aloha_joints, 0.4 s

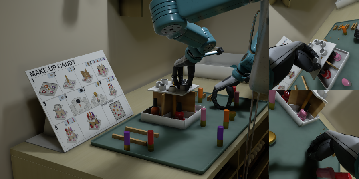R joints 50 47 -113 109 -9 -55 102, 325 -196 21, 0 0 -100, 99 17 0, 21, tips 14 28 125, 24 64 126, 7 64 125. L joints 75 24 -113 111 19 -64 93, 404 22 156, 5 -4 -100, -93 36 -6, 19, tips 15 -28 124, 24 -62 126, 6 -62 126. Torso joints 469. Base. Camera -208 1301 562, 52 -80 -28, -84 -54 -2
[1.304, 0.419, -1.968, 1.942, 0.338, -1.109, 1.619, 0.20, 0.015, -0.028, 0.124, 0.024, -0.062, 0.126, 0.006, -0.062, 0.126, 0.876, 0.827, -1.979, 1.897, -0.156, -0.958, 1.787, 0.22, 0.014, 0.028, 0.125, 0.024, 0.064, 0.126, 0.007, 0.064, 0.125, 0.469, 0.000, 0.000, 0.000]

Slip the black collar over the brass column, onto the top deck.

[1.298, 0.420, -1.969, 1.939, 0.329, -1.107, 1.622, 0.24, 0.015, -0.026, 0.124, 0.023, -0.065, 0.126, 0.006, -0.064, 0.126, 0.967, 0.857, -2.003, 2.007, -0.083, -0.997, 1.731, 0.06, 0.016, 0.038, 0.123, 0.023, 0.061, 0.125, 0.007, 0.061, 0.124, 0.469, 0.000, 0.000, 0.000]
